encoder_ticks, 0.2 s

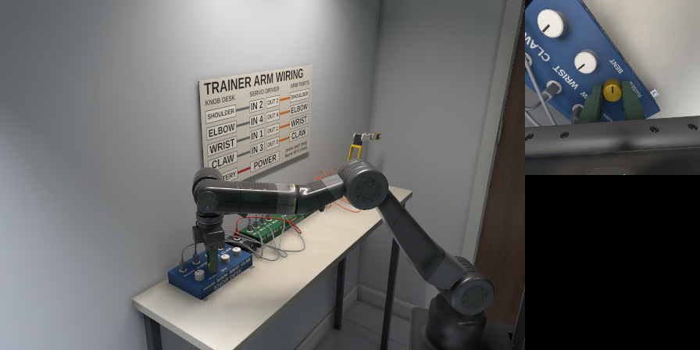R joints -26 51 33 0 96 167, 691 233 873, 0 0 -100, -63 77 0, 24. Torso joints 220. Base. Camera 247 1079 1463, 32 -89 -34, -94 -33 -1
1754,2630,2420,2049,3140,3944,24,220,0,0,2048

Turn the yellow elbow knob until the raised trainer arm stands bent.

1755,2635,2412,2049,3149,3970,19,221,0,0,2048
